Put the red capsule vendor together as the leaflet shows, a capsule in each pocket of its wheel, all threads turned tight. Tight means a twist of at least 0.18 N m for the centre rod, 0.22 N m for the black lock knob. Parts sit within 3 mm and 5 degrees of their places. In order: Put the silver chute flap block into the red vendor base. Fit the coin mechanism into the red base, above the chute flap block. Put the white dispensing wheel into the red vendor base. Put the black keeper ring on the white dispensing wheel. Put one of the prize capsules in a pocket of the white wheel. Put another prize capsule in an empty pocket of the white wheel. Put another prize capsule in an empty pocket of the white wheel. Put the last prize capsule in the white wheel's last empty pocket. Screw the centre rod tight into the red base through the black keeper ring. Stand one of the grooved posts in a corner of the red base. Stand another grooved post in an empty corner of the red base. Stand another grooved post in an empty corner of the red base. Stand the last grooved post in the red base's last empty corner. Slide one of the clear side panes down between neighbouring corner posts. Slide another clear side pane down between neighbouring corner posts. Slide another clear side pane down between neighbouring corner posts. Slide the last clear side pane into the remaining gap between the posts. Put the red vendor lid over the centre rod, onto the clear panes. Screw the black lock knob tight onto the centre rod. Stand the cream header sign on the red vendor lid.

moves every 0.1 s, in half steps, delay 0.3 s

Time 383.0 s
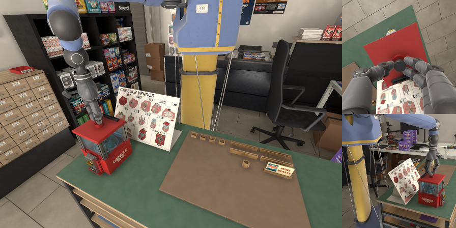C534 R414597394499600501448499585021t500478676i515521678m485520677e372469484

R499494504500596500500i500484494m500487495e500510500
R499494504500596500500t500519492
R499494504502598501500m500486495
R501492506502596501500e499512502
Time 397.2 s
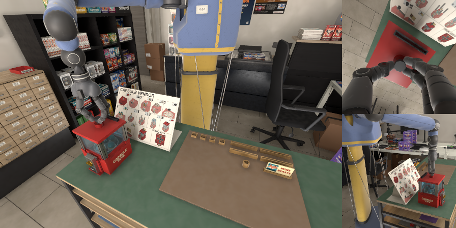C534 R413597394502600500600498500019t500478676i515520678m485520677e370476488

Rt500499500i500501500m500501500
Rt500498500i500502500m500502500
Rt500497500i500503500m500503500
Rt500497500i500503500m500503500
hold
Rt500499500
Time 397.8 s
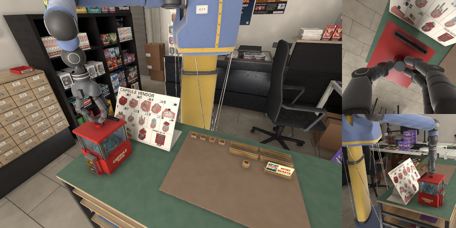C534 R413597394502600500600498500024t500476676i515523678m485522677e370476489

R502494504t500499500i500502500m500501500
R505480503m500502500
R509466501m500502501
R523460498500498500500t500499501
R540462498t500503501i500495500m500497501
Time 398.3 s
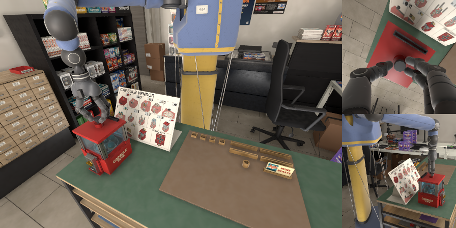C534 R413596394502600500600498499030t500473676i515526678m485525677e370476489

R568472492500496500500t500504500m500495500e515480467
R592482489501494498500t500508497i500494498m500494498e526468447
R613494487501490498500t500502500i500498500m500497500e535480434
R623506486500486500500t500507498i500495498m500495498e544494424
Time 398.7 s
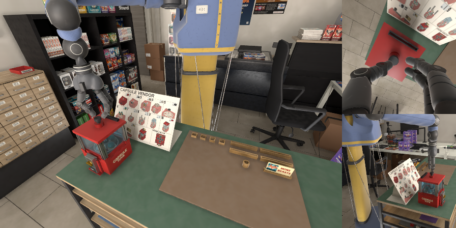C534 R419589393503600500600497500029t500474677i515525678m485525678e370475488

R627514487500482500500t500511497i500491498m500491498
R628516485501480498500t500498501i500501501m500501501
R629522488501478498500e557512418
R627524487499476497500e564514420
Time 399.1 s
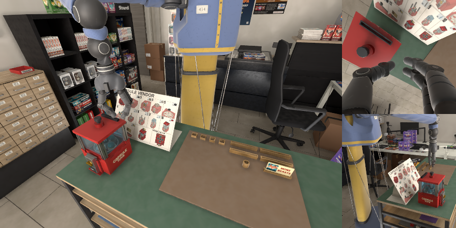C534 R444589390503600500600497509017t500480675i515519677m485519677e378470473

R627522487499476497500t500497501e567516422
R630522486499476497500i500501500m500501500e575516420
R630524486501474498500e581516419
R627524487501474498500e583518423
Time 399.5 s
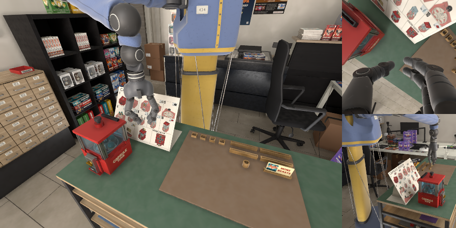C534 R471595386503600502596497526021t500477677i515521678m485521678e391472454

R627524487499476497500e583522430
R627524487499476497500e591522433
R627524487499474497500e596524437
R628522485499474497500e601524440
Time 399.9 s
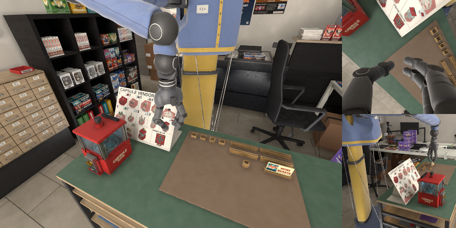C534 R500600382504600503590495544022t500477677i515521678m485522678e410474436

R627524487501476498500e608524443
R627522487500476500500e610522451
R627522487498476499500e611522457
R629526488499476497500e616526460
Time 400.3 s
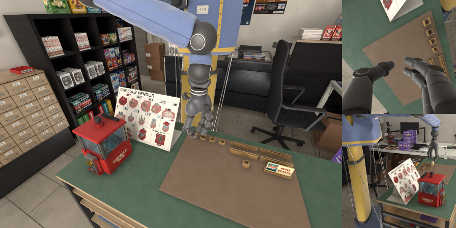C534 R528607379504600505579494561022t500477677i515521678m485522678e432479421

R627524487499474497500e620526465
R627522487500474500500e627520472
R628522485498476499500e631520477
R629528488498478499500e630524486
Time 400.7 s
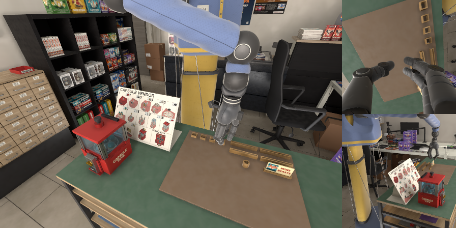C534 R556613375504600507567492574022t500477677i515521678m485522678e458483410

R625528485498478499500
R624530487500480500500
R619536488500484500500
R612540488498488499500
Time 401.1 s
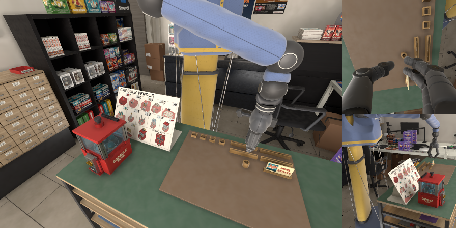C534 R583619371503600508552491585022t500477677i515521678m485522678e487487405

R594544489497492498500
R575546493498496499500
R549542495497498501500
R527536499
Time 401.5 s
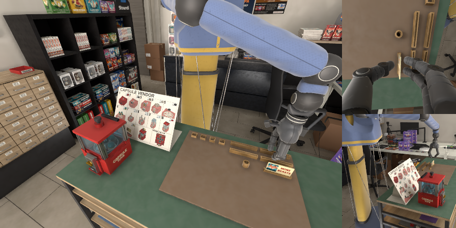C534 R609627368502599510541490591022t500477677i515521678m485522678e516495406

R510524499
R502514501
R497506501498500499500
hold
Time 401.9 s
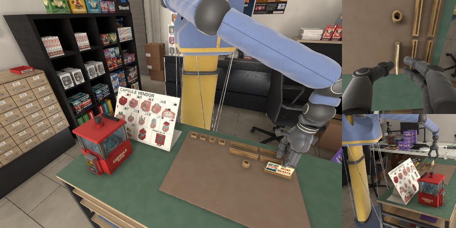C534 R619636366502600510540490591022t500477677i515521678m485522678e533502410

hold
R501498503
hold
hold
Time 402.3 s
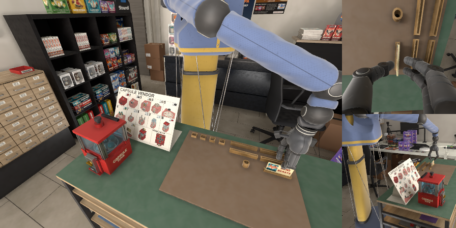C534 R619638366502600509540491591022t500477677i515521678m485522678e534504411

hold
hold
R499498502
hold
R499498502
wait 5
R499518504498498499500
R498536503
R499540504
R501534503498500499500
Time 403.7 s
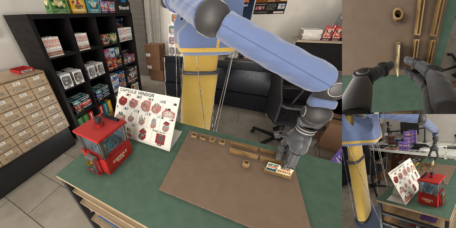C534 R619638366502600509540491591022t500477677i515521678m485522678e533504411

R501522503
R501510503t500504500i500496500m500495500
Rt500505500i500495500
Rt500505500i500495500m500494500
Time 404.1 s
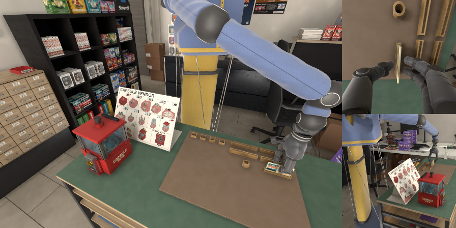C534 R618647366503600508539491592022t500477677i515521678m485522678e535510412

Rt500505500i500495500m500494500
Rt500505500i500495500m500494500
Rt500505500i500495500m500494500
Rt500505500i500495500m500494500
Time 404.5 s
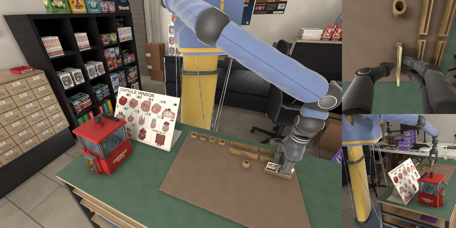C534 R618648366503600508539491592013t500481677i515517678m485517678e535511413

Rt500505500i500495500m500498500
Rt500501499i500498499m500498499
Rt500512494i500491496m500490495
Rt500523488i500483492m500480491
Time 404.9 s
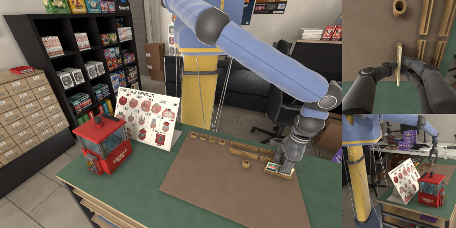C534 R618648366503600508539491592003t500486677i515512678m485511679e535511413

Rt500531482i500477488m500475487
R501494503t500529483
R495482504t500529483i500477488
R489468505
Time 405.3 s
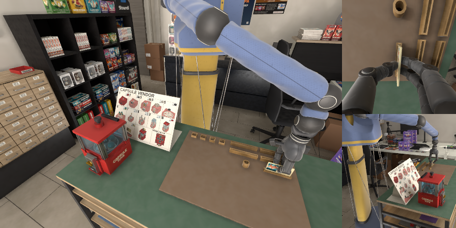C534 R618648366503600508539491592000t500488676i515510678m485510678e535511413

R476458508
R454452510
R432450515
R412452520
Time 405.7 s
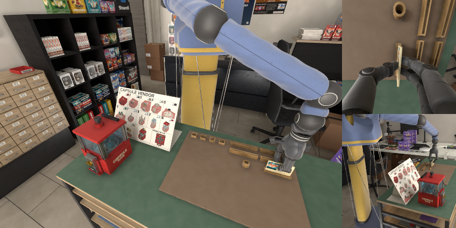C534 R618645366503600508539492592000t500489676i515510678m485510678e532509411

R396452522
R387456525503502499500
R382458525e375466496
R381462526e381466502
